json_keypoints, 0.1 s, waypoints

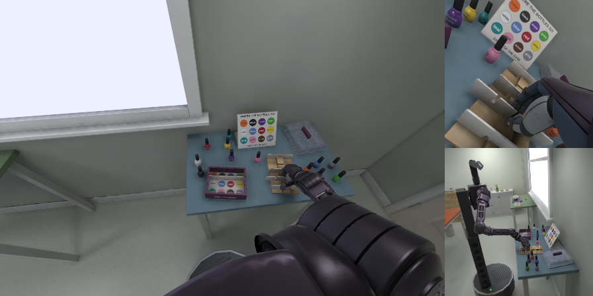R 299 -444 38, 7 -4 -100, 87 -48 8, 12, tips 12 27 104, 20 51 105, 5 51 105, -8 34 55, -18 33 50. Base. Camera 115 -37 718, 54 -27 -80, -46 -89 0
{"arm": {"points": [290.9, -439.0, 157.2, 285.7, -436.0, 36.3, 313.3, -451.2, 38.9], "thumb": [12.5, 26.9, 104.2], "index": [19.7, 51.2, 105.2], "middle": [5.2, 51.1, 105.1], "ring": [-8.4, 34.1, 55.2], "little": [-18.1, 33.0, 49.6]}, "base": [0.0, 0.0, 0.000]}

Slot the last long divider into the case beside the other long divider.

{"arm": {"points": [291.5, -439.9, 157.8, 291.7, -438.9, 37.4, 309.1, -448.7, 39.0], "thumb": [12.6, 33.3, 104.2], "index": [19.7, 44.4, 105.2], "middle": [5.2, 43.2, 105.1], "ring": [-8.4, 34.2, 54.4], "little": [-18.3, 33.0, 49.2]}, "base": [-0.1, -0.3, 0.000]}
